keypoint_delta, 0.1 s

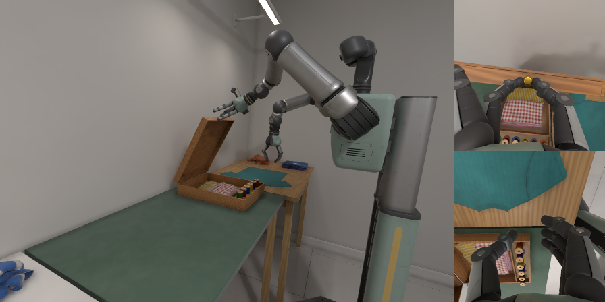R 289 253 1321, 0 100 0, 92 0 -39, 40, tips 0 -29 145, 23 28 147, 0 28 146, -23 28 147. L -16 8 1183, -76 56 33, 40 -1 92, 12, tips 0 13 147, 23 -103 129, 0 -17 148, -23 -103 129. Base. Camera 437, 1 16 99, 100 -5 0

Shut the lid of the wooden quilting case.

R499500500497500502505500498t500500500i500500500m500500500r500499500 L516508491497504487506504508t500487495i500499499m500516494r500500500 B500500500
